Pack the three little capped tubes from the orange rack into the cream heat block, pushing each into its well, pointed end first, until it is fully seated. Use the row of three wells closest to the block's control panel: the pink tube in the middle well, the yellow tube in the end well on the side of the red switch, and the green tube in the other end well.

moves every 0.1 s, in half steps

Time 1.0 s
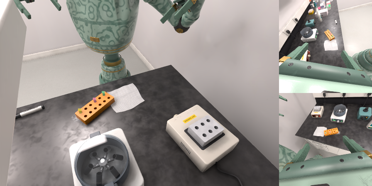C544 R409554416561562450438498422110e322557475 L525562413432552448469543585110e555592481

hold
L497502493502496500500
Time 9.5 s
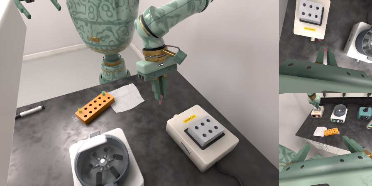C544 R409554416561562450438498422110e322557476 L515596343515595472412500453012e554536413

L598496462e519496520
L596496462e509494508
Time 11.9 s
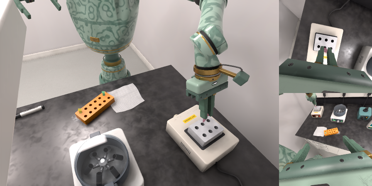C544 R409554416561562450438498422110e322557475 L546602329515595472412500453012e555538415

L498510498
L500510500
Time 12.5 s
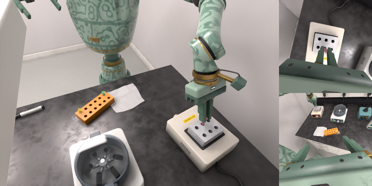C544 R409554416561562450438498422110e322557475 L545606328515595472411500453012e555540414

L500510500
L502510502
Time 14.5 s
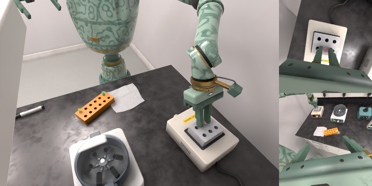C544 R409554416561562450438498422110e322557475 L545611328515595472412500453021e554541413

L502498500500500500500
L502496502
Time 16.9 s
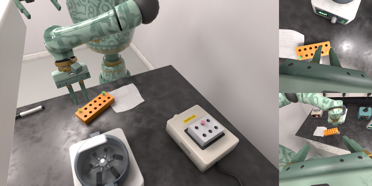C544 R409554416560562450437498422110e322557475 L441612356517594471411501454026e502543392

L455542512
L481534505
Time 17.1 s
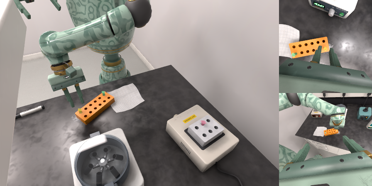C544 R409554416561562450438498422110e322557475 L436617357517594470411501454026e496546392

L496522501
hold
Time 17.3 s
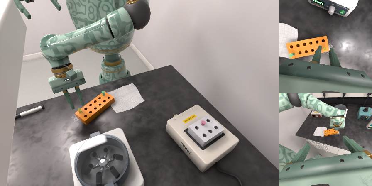C544 R409554416561562450438498422110e322557475 L436619357516594470411501454026e495548393

hold
hold
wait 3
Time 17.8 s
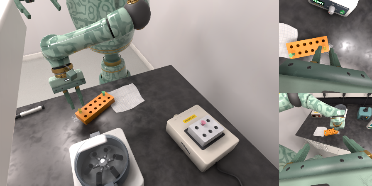C544 R409554416561562450438498422110e322557475 L436619357516594470411501454026e496548393

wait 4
L502508500
L504518501
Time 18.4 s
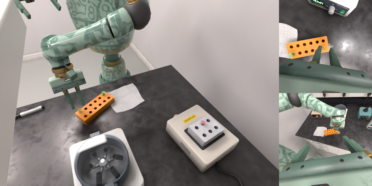C544 R409554416561562450438498422110e322557475 L436619357516594470411501454026e496549393

L502524500498500502500
L500524500
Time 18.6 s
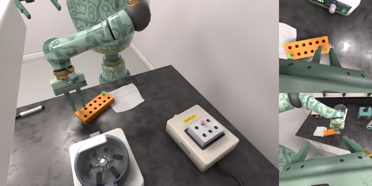C544 R409554416561562450438498422110e322557475 L436622357516594469411500454026e496550393

L502518502
L500512502
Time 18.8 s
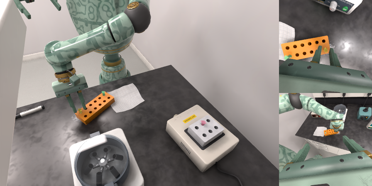C544 R409554416561562450438498422110e322557475 L436624357516594469411500454026e496552393

L500506500
hold
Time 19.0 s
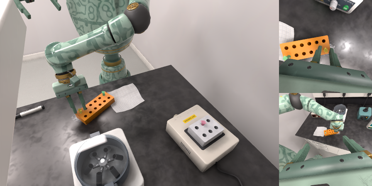C544 R409554416561562450438498422110e322557475 L436625357515594469411500454026e495552393

hold
L500498502500500500482
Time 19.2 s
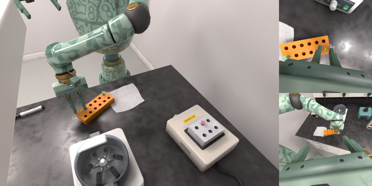C544 R409554416561562450438498422110e322557475 L436625357515594469411500454026e495552393

hold
L500500500
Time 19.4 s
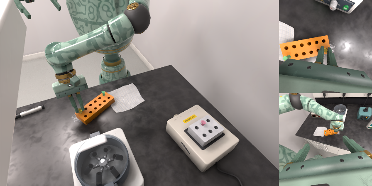C544 R409554416561562450438498422110e322557475 L436625357515594469411500454012e495552393

hold
hold
hold
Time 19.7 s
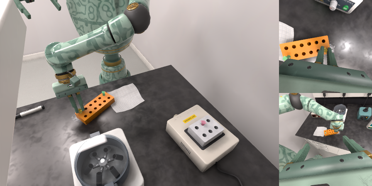C544 R409554416561562450438498422110e322557475 L436625357515594469411500454012e495552393

L502484502
L502464502
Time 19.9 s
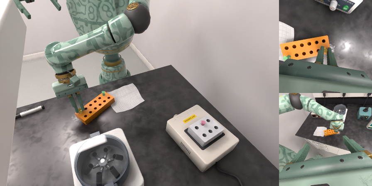C544 R409554416561562450438498422110e322557475 L436624357516594469411500454012e496552393

L504436499
L511416496
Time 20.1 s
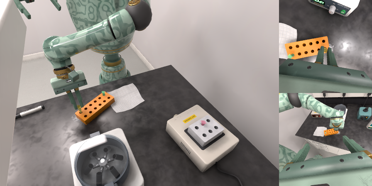C544 R409554416561562450438498422110e322557475 L437618357515594469411499454012e497548393

L532412491
L555420485
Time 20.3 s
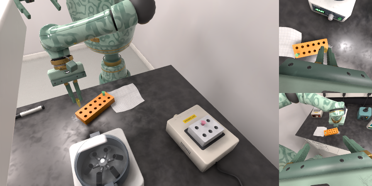C544 R409554416561562450438498422110e322557475 L440608356515594469411499454012e501542392

L577438479
L592456476
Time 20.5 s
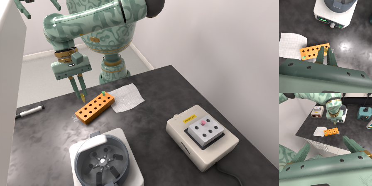C544 R409554416561562450438498422110e322557475 L448601354516594469411499454012e508537392

L598476473502500498500
L600486473
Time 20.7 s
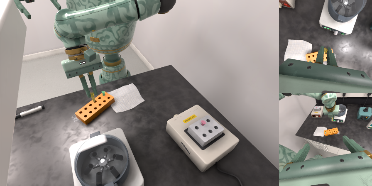C544 R409554416561562450438498422110e322557475 L458599350516594469411500454012e517536394

L603492471
L605494472
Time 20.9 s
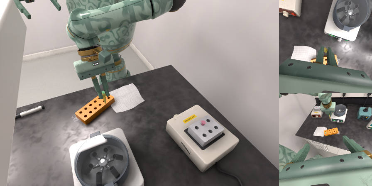C544 R409554416561562450438498422110e322557475 L469598347516594470411501454012e525535396

L605496472
L602496473
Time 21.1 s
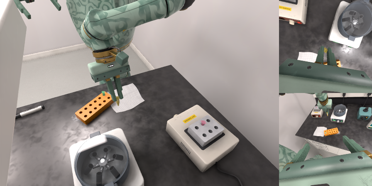C544 R409554416561562450438498422110e322557475 L480597344516594470411501454012e533535399

L600496473
L603494471e550496529
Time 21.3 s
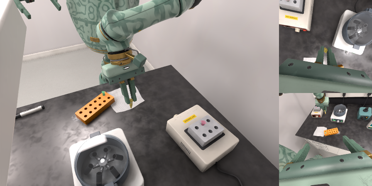C544 R409554416561562450438498422110e322557475 L491597340516594470411501454012e539535402

L603496471e544496528
L603496471e540498527
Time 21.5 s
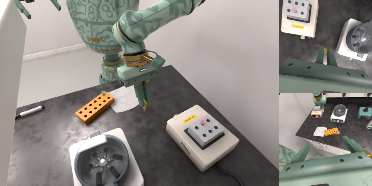C544 R409554416561562450438498422110e322557475 L502596337516594470411501454012e544535405

L602496473
L601494471
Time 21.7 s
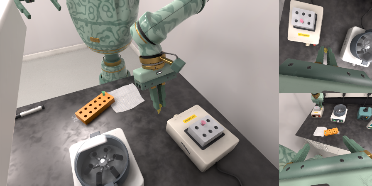C544 R409554416561562450438498422110e322557475 L513596334516594470411501454012e548535408

L601494471
L598498473
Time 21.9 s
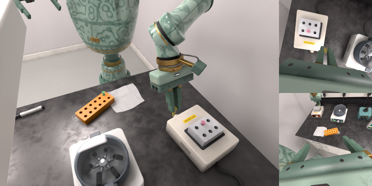C544 R409554416561562450438498422110e322557475 L524596330516594470411501454012e551536410

L589510477
L573524480
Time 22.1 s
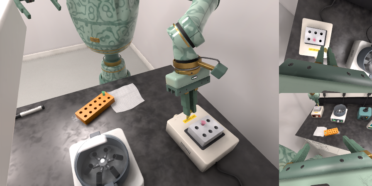C544 R409554416561562450438498422110e322557475 L534597327516594471411501454012e552536411

L545530488
L519528495
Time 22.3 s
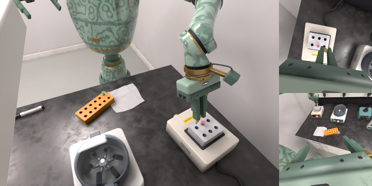C544 R409554416561562450438498422110e322557475 L539600325516594471411501454012e552538411

L506516501
hold
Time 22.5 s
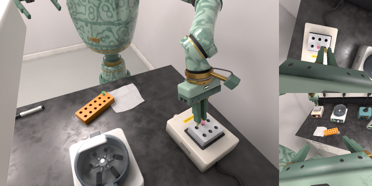C544 R409554416561562450438498422110e322557475 L540602325517594470411501454012e552539411

hold
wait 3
L498498500
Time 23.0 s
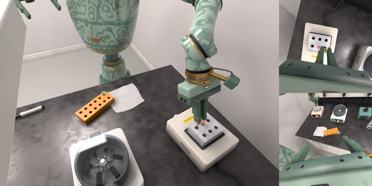C544 R409554416561562450438498422110e322557475 L540602325517594470411501454012e552539411

hold
hold
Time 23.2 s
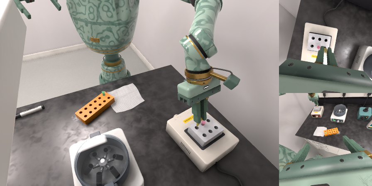C544 R409554416561562450438498422110e322557475 L540602325517594470411501454012e552539411

L500500502
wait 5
L500502500
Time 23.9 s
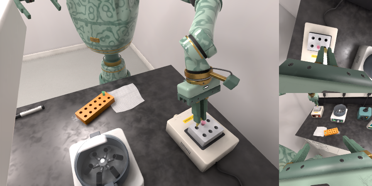C544 R409554416561562450438498422110e322557475 L540602325517594470411501454012e552539411

L500506500
L500508500
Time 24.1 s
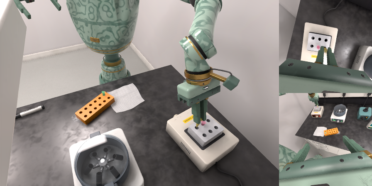C544 R409554416561562450438498422110e322557475 L540603325517594470411501454012e552539411

L500510500
L500510500
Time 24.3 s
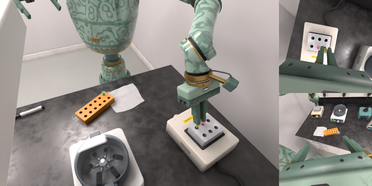C544 R409554416561562450438498422110e322557475 L540604325517594470411501454012e551539411

L500510502
L500508502
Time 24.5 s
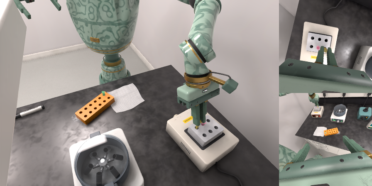C544 R409554416561562450438498422110e322557475 L540606325517594470411501454012e551540411

L500510502
L500510500
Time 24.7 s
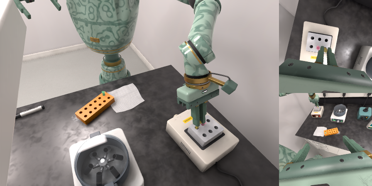C544 R409554416561562450438498422110e322557475 L540606325517594470411501454012e551540411

L500512500
L500512502
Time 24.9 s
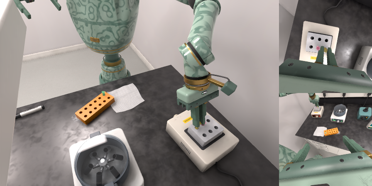C544 R409554416561562450438498422110e322557475 L540607325517594470411501454012e551541411

L500514502
L500514502
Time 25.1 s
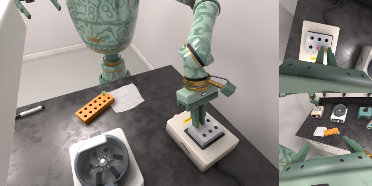C544 R409554416561562450438498422110e322557475 L540609325517594470411501454012e551541411

L500514502
L500512502
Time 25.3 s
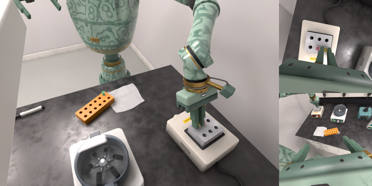C544 R409554416561562450438498422110e322557475 L540610325517594470411501454012e551542410

L500512500
L500512500
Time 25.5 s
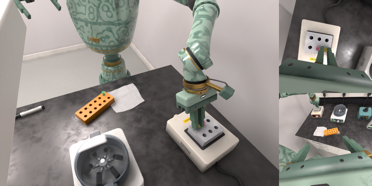C544 R409554416561562450438498422110e322557475 L540611325516594470411501454012e551542410

L500514502
L500516502
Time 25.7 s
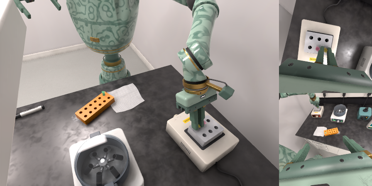C544 R409554417561562450438498422110e322557475 L540611325517594469411501454012e550542410

L502500500
L502500500502500500500
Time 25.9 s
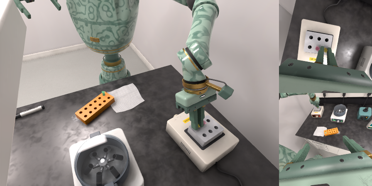C544 R409554416561562450438498422110e322557475 L540611325517594470411501454012e551542410

hold
hold
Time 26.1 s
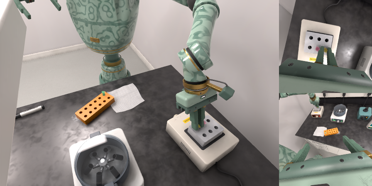C544 R409554416561562450438498422110e322557475 L540611325517594470411501454012e551542410

hold
hold
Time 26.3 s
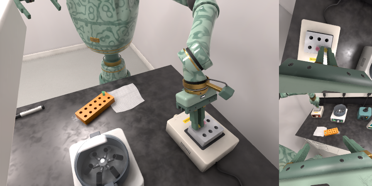C544 R409554416561562450438498422110e322557475 L540611325517594470411501454012e551542410

L500500502500500500510
L500500502500500498505
